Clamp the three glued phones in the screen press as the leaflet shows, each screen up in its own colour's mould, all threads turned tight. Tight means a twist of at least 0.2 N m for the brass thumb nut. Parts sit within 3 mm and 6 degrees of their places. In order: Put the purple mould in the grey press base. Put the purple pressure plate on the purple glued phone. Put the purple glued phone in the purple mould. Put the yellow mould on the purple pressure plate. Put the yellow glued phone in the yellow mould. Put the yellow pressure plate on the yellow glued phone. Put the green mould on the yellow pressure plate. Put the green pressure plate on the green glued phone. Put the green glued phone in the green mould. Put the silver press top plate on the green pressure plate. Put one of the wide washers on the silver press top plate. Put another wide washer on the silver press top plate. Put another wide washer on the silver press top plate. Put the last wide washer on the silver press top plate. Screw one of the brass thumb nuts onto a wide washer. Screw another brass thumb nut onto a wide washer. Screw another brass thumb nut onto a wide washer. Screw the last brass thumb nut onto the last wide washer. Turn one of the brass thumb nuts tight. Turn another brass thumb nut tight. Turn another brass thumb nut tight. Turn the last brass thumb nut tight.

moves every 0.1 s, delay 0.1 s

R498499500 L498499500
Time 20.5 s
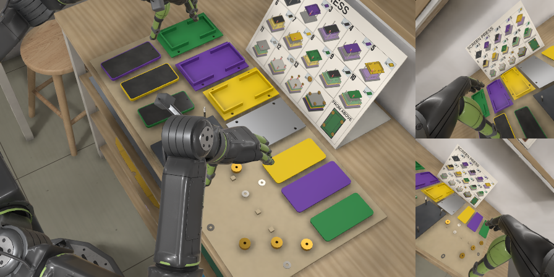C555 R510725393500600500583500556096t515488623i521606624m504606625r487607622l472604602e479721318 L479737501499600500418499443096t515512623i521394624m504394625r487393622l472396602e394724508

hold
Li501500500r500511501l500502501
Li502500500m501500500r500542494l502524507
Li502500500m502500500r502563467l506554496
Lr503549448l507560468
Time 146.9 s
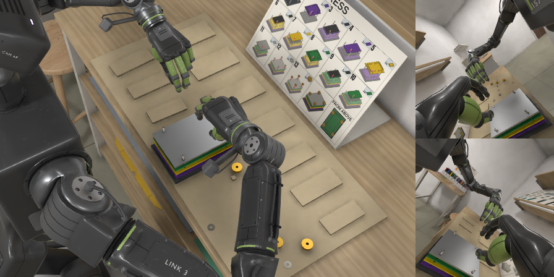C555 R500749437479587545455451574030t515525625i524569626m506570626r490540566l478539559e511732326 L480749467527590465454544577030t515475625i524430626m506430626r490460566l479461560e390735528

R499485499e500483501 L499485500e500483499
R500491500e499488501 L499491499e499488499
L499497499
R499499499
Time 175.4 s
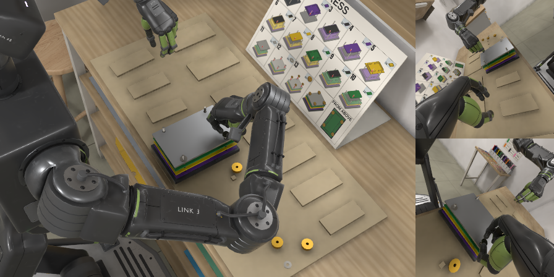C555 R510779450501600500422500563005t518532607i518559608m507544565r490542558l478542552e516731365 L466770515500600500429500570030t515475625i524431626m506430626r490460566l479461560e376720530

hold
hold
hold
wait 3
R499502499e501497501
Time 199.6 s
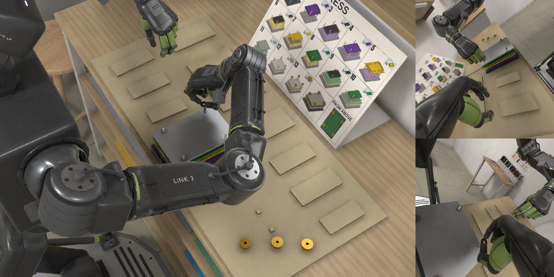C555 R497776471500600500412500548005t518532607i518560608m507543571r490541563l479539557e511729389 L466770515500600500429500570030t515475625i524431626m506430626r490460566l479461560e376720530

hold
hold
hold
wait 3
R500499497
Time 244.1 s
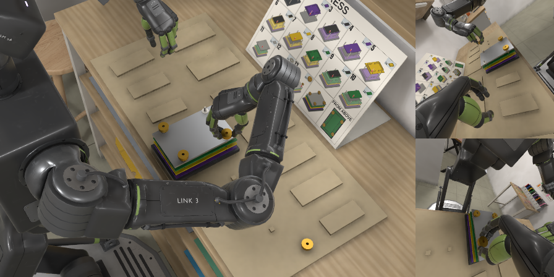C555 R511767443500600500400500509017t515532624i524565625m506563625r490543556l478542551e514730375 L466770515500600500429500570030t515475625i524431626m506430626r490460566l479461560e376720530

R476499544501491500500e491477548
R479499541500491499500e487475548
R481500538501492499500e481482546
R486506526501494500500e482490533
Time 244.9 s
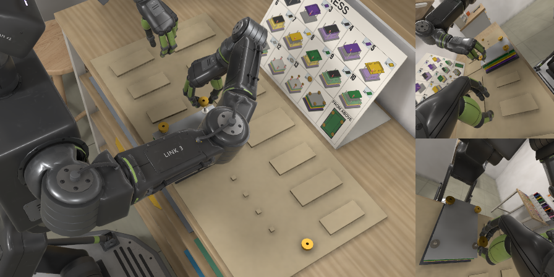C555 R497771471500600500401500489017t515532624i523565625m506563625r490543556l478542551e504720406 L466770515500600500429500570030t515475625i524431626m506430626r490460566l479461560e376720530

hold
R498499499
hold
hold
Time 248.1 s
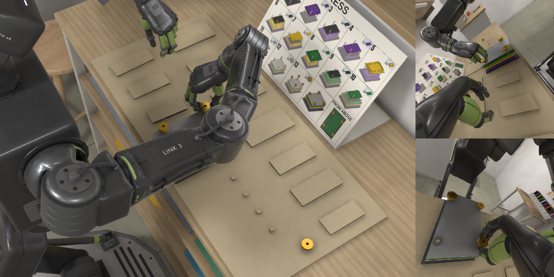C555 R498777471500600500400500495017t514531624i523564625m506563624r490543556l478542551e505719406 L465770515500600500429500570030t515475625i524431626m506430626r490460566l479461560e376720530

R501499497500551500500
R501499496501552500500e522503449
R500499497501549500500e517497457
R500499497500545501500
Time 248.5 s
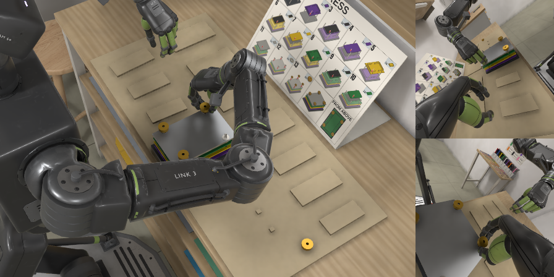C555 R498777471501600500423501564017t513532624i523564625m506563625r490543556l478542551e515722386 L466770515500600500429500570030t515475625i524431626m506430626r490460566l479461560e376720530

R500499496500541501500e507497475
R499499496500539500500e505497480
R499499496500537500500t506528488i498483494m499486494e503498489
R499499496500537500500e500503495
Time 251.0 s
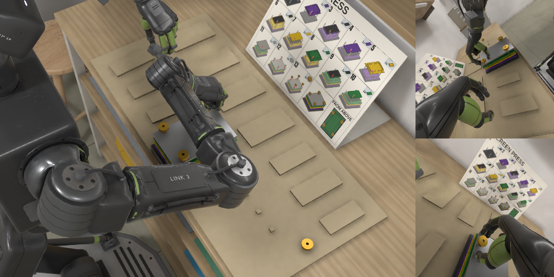C555 R497777470500600500590500545039t515520624i524574625m506574625r490540562l478540557e508733390 L466770515500600500429500570030t515475625i524431626m506430626r490460566l479461560e376720530

Rl501500502
R500497499r500500502
R500490498r500500502
R501482496500498500500e507489498
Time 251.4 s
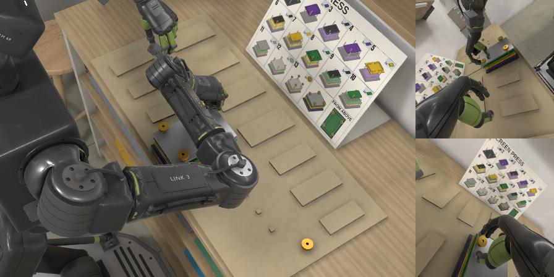C555 R497776470500600500590500544039t515520624i524573625m506573625r490540565l479539559e508733390 L466770515500600500429500570030t515475625i524431626m506430626r490460566l479461560e376720530

R509480485500491500500r500500501
R518485472500484500500
R524493463501479500500
R526503459501476501500
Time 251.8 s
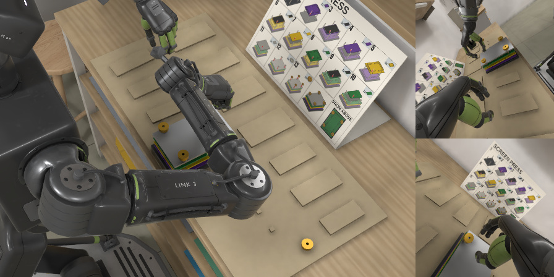C555 R501769464501600500583500556039t515520624i524573625m506573625r490540566l479539559e514728381 L465770515500600500429500570030t515475625i524431626m506430626r490460566l479461560e376720530

R527507458500475501500e509488432
R527508458500475500500e503485434
R527508459500475500500e498483439
R526508459500475500500e494482445
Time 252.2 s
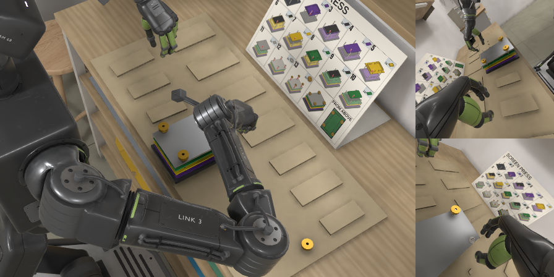C555 R515773444500600500553500585039t515520624i524573625m506573625r490540566l479539559e518723351 L466769515500600500429500570030t515475625i524431626m506430626r490460566l479461560e376720530

R527507459501475500500
R528507459501475501500
R528507460500476500500
R526507462500477500500
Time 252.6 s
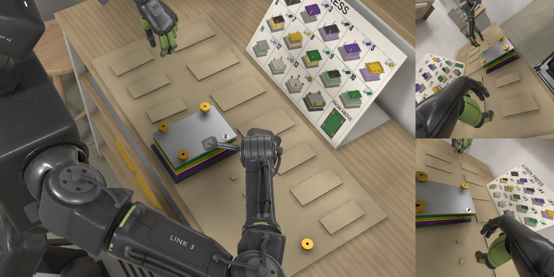C555 R527776426500600500518500598039t515520624i524573625m506573625r490540566l479539559e515715330 L466769515500600500429500570030t515475625i524431626m506430626r490460566l479461560e376720530

R526507462500476500500
R525507462500476500500
R525507461500475500500
R526508460501474500500
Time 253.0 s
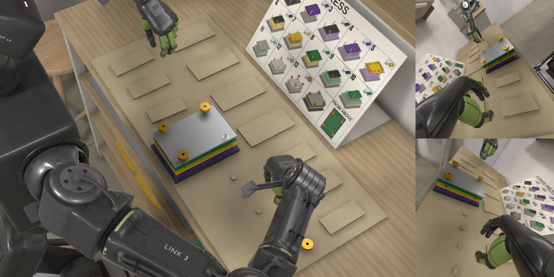C555 R537779411500600499487501599039t515520624i524573625m506573625r490540566l479539559e511714322 L466770515500600500429500570030t515475625i524431626m506430626r490460566l479461560e376720530

R527507460501474500500
R526507461500475499500
R523502464500477499500e509500516
R520494469500480500500
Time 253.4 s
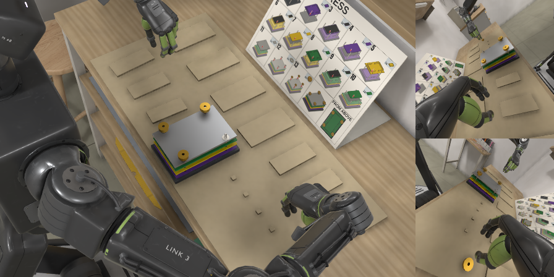C555 R549783393500600501451500587039t515520624i524573625m506573625r490540566l479539559e512717324 L466769515500600500429500570030t515475625i524431626m506430626r490460566l479461560e376720530

R513495480499486500500
R505507492
R500510499
R499505500
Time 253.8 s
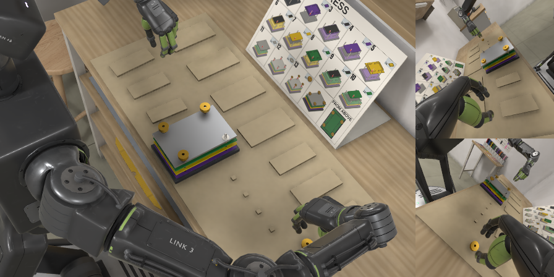C555 R555784384499600501434499575039t515520624i524573625m506573625r490540566l479539559e514717330 L466769515500600500429500570030t515475625i524431626m506430626r490460566l479461560e376720530

hold
hold
hold
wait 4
R498499501
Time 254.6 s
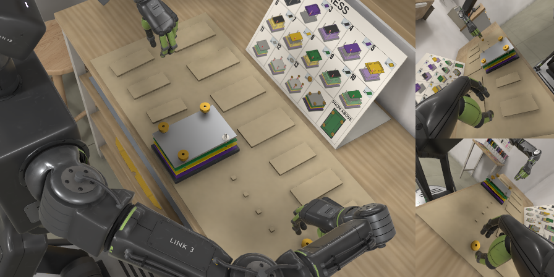C555 R555785384500600500434500575039t515520624i524573625m506573625r490540566l479539559e514717330 L466769515500600500429500570030t515475625i524431626m506430626r490460566l479461560e376720530

hold
R499499501
hold
hold
R499499499
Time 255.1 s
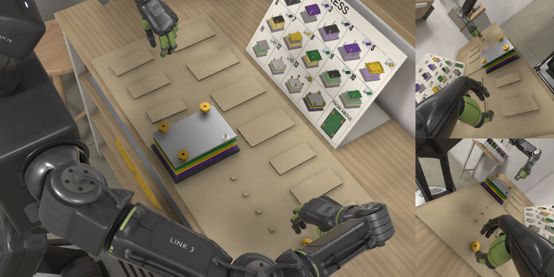C555 R555785385500600500434500575039t515520624i524573625m506573625r490540566l479539559e515717330 L466769515500600500429500570030t515475625i524431626m506430626r490460566l479461560e376720530

R499505498
R500512498500500499500
R500517499
R500518500
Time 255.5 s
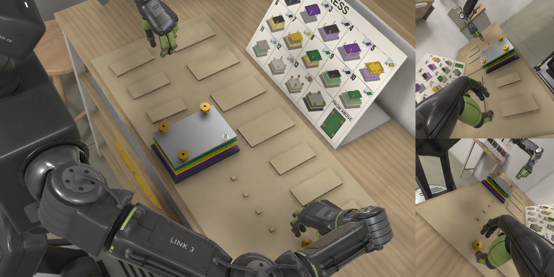C555 R555789384500600500434500575039t515520624i524573625m506573625r490540566l479539559e514719331 L466769515500600500429500570030t515475625i524431626m506430626r490460566l479461560e376720530

R499515500
R499510500
hold
R499500499
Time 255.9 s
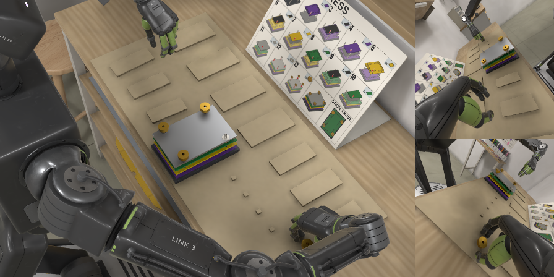C555 R555795384500600500434500575039t515520624i524573625m506573625r490540566l479539559e514722333 L466770515500600500429500570030t515475625i524431626m506430626r490460566l479461560e376720530

R499499499
hold
Rt500505500i500494500m500495500
Rt500511500i500488500m500488500
Rt500511500i500488500m500488500
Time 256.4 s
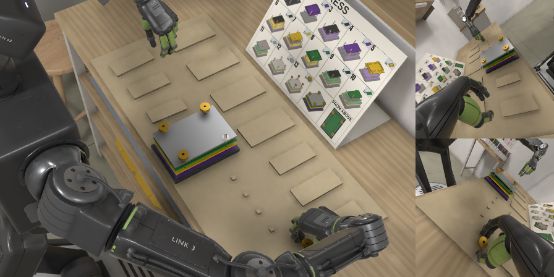C555 R555795384500600500434500575033t515523624i524570625m506570625r490540566l479539559e514722333 L466769515500600500429500570030t515475625i524431626m506430626r490460566l479461560e376720530

Rt500509500i499495500m500495500
Rt500505499i499497499m500498499
Rt502520493i498490496m500491495r500500498l500500498
R499498500t504532486i497483493m499484492r500500497
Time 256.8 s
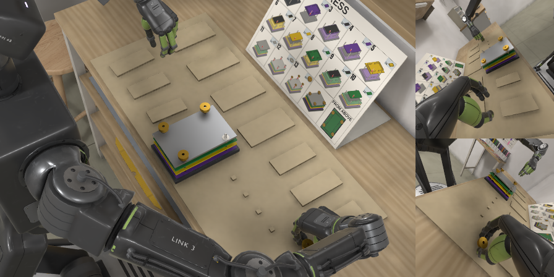C555 R555795384500600500434500575020t515528625i524563626m506564625r490540566l479539559e514722333 L466769515500600500429500570030t515475625i524431626m506430626r490460566l479461560e376720530

R499491500t504532485i497483493r500500497l501500497
R499481500t503530488i497482494m499485494r500500497
R499469499t502523492i498484495m500488496r500500497l501501498
R498460499r500500497l500500498e501481490
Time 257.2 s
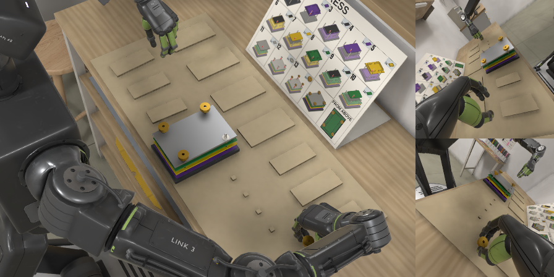C555 R555791384501600500434500575017t515531624i523564625m505562624r490540562l479539556e514721332 L466770515500600500429500570030t515475625i524431626m506430626r490460566l479461560e376720530

R496454504501498500500t502522492i498486495m500490496r500500497l500500498e502479492
R492455509500496500500t501520493i498488496m500491496l500500498
R484465521500491500500t501519494m500492497r500501498l500501498
R477477532500486500500t501518494i499489496r500501498l500501498
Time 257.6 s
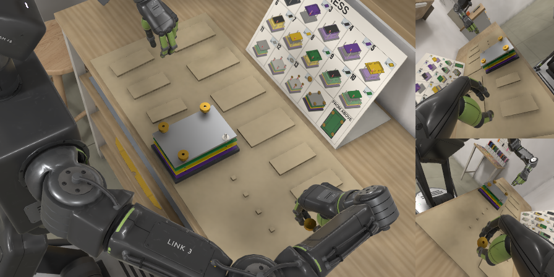C555 R554773386501600500432501573018t515530624i523563625m506562625r490540559l479540554e514712328 L466770515500600500429500570030t515475625i524431626m506430626r490460566l479461560e376720530

R472489538500484501500i499489497
R471496540500483501500r499501499l500501499
R470499540500483500500e509500529
R470499540500483500500
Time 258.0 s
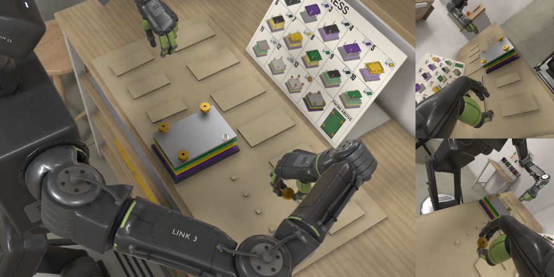C555 R543767402500600500417500555018t515530624i524563626m506562625r490541557l478541552e518712336 L466770515500600500429500570030t515475625i524431626m506430626r490460566l479461560e376720530

R471498540500483500500t501519494m500491496r500502499l500501499
R470499540500483500500t501517494m500492496
R471499540501483500500
R471499540501483500500e502502545
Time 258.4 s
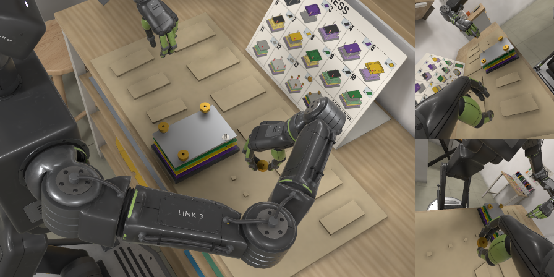C555 R528767423500600500404500528018t515529624i524563626m506562625r490543556l478542551e521713351 L466770515500600500429500570030t515475625i524431626m506430626r490460566l479461560e376720530

R471499539500483500500e499500546
R471499539500483500500t502519494e496500549
R472499537500483500500e492501548
R475501534501485500500e490501545
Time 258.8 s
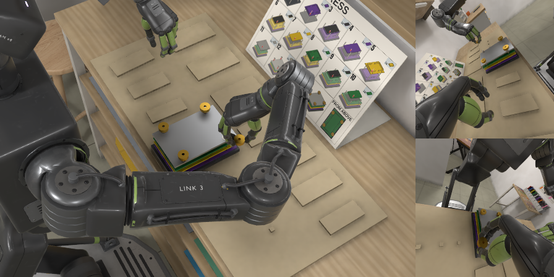C555 R516767441500600500400500502018t515529624i524562626m506562625r490543556l478542551e521714371 L466770515500600500429500570030t515475625i524431626m506430626r490460566l479461560e376720530

R483507522501491500500t502521493i498488496m500491496
R491512509500495499500t502520494i498489496
R498508501
R499502499501500500500m499492497
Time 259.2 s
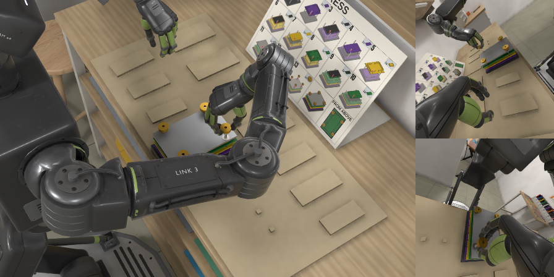C555 R510771450501600500401501489018t515529624i525562625m507562625r490543556l478542551e517715385 L466770515500600500429500570030t515475625i524431626m506430626r490460566l479461560e376720530

hold
hold
hold
R500498499500500500500t503519494
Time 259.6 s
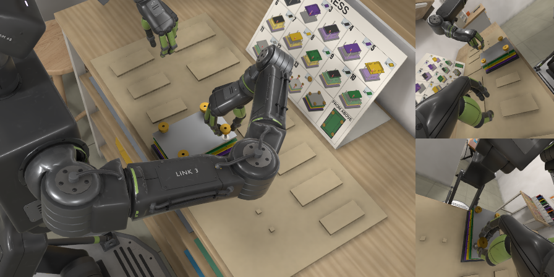C555 R510771450501600501401501489018t515529624i525562625m506562625r490543556l478542551e517716385 L466770515500600500429500570030t515475625i524431626m506430626r490460566l479461560e376720530

hold
hold
hold
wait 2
R500499497
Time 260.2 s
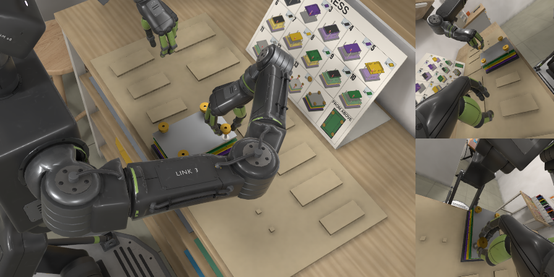C555 R510771450501600500401501489018t515529624i525562625m506562625r490543556l478542551e517716385 L466770515500600500429500570030t515475625i524431626m506430626r490460566l479461560e376720530

hold
hold
hold
R500501499
R500503499499500501500
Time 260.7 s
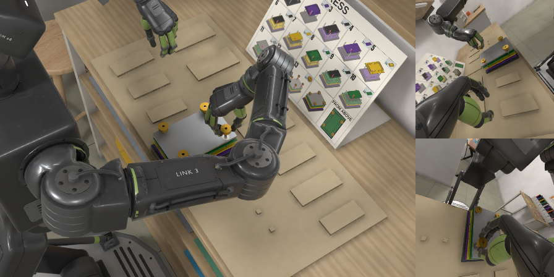C555 R510771449501600500401501489018t515529624i525562625m506562625r490543556l478542551e517716385 L466770515500600500429500570030t515475625i524431626m506430626r490460566l479461560e376720530

R500504499
R500505499
R499504499
hold
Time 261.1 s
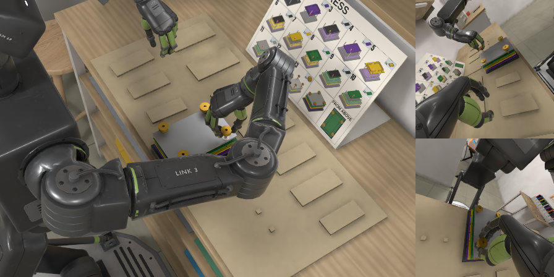C555 R510773450500600499401500489018t515529624i525562625m506562625r490543556l478542551e516717386 L466770515500600500429500570030t515475625i524431626m506430626r490460566l479461560e376720530

R499500499
R499501499
R499502499
hold
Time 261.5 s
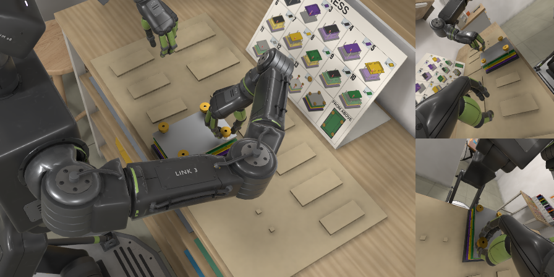C555 R510774450500600499401500489018t515529624i525562625m506562625r490543556l478542551e516717386 L466770515500600500429500570030t515475625i524431626m506430626r490460566l479461560e376720530

R500500498
hold
hold
hold
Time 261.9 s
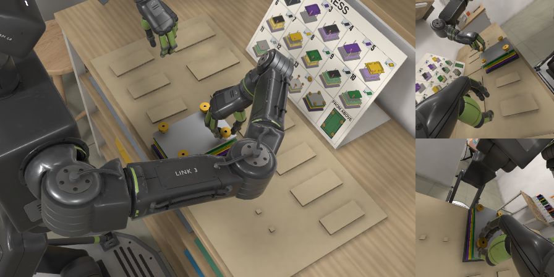C555 R510775450500600499401500489018t515529624i525562625m506562625r490543556l478542551e516718386 L466770515500600500429500570030t515475625i524431626m506430626r490460566l479461560e376720530

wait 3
R499503499
R499507499500504500500
R500505499500522500500
R500501498500541499500t502521494i497488496e510504461
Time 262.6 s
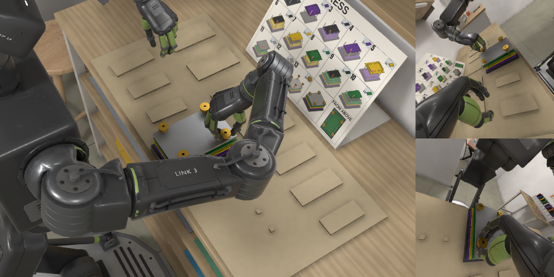C555 R510777450500600499400500492018t515529624i524562625m506562625r490543556l478542551e516719386 L466770515500600500429500570030t515475625i524431626m506430626r490460566l479461560e376720530

R500500498500551499500t503523492i497487495m500491496
R500500498500553500500t504526491i497485495m500489496
R500500498501551500500t504527490i497484494m500489495e504499455
R500501498501549500500t504528489m500488495
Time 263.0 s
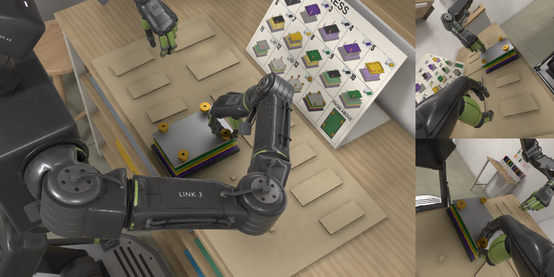C555 R510777450501600499418501557018t514529624i524562625m506562625r490543556l478542551e519720367 L466769515500600500429500570030t515475625i524431626m506430626r490460566l479461560e376720530

R500501498500545500500t504527490
R500500497500541501500m499489495e498503478
R499501497500540500500e493520482
R499501497500541500500e488533488
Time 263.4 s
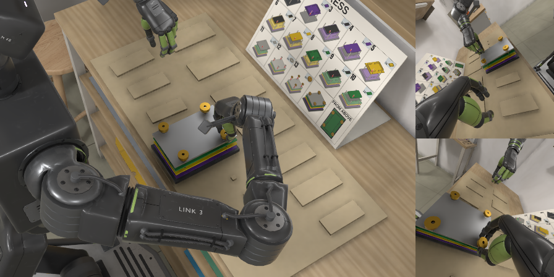C555 R510777450500600499473501596018t514530624i523562625m506562625r490543556l478542551e520719353 L465770515500600500429500570030t515475625i524431626m506430626r490460566l479461560e376720530

R500501497500543500500t504526491i498485495e487533497
R500501497500547499500
R500501497500551499500
R500501498500553500500t503524491
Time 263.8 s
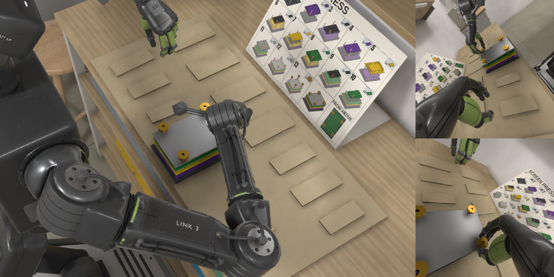C555 R510777450500600500536501593017t515530624i523563626m505562625r490543556l478542551e515732352 L466769515500600500429500570030t515475625i524431626m506430626r490460566l479461560e376720530

R500501498499553500500t503523492m501490496e489521539
R500500498499537499500
R500500498499516499500i498485495
Rt503523492i498486495m499491496
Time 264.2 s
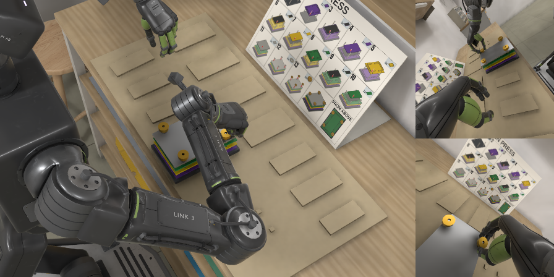C555 R510777450499600500586500551018t515530624i523563626m506562625r490543556l478542551e511740364 L465770515500600500429500570030t515475625i524431626m506430626r490460566l479461560e376720530

Rt503522492
Rt502520494i498488496m499492497 Lt500502500i500499500m500499500
Rt501509498i499494499m500496499 Li500498500m500498500
Rt500499500i500501500m501500500
